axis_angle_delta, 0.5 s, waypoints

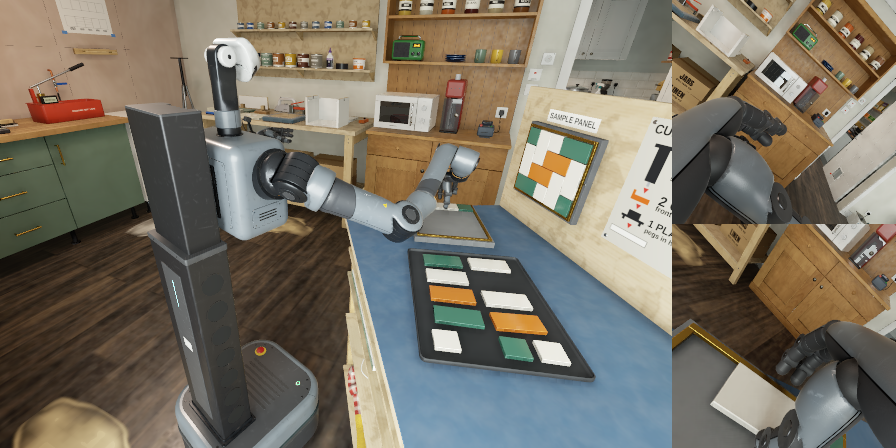R 697 -349 46, 7 4 -100, 83 56 8, 57, tips 17 10 124, 27 84 125, 6 84 125, -13 41 66. L 494 277 211, 67 -73 -15, -74 -67 -7, 96, tips 17 13 122, 29 -106 123, 6 -107 125, -18 -107 121. Base. Camera -432 -787 509, 68 58 -45, 66 -75 2

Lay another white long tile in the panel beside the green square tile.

right position: 0.2 0.1 1.6; gripper: 5.8; thumb: -0.1 0.0 0.0; index: 0.0 0.0 0.0; middle: 0.0 0.0 0.0; ring: 0.0 0.0 0.0
left position: 0.0 0.0 0.3
base: 0.0 0.0 0.0
